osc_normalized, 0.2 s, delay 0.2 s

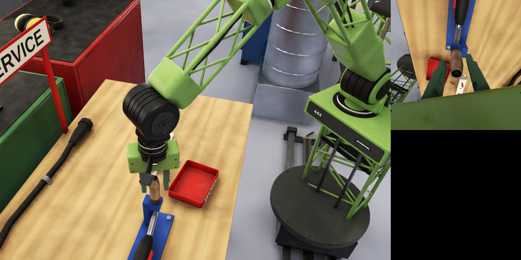R 941 30 161, 0 0 -100, 92 -40 0, 42. Camera 1187 523 841, -44 -61 -66, -83 56 4

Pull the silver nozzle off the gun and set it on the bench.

[-0.002, 0.001, -0.009, 0.000, 0.000, 0.000, 0.19]
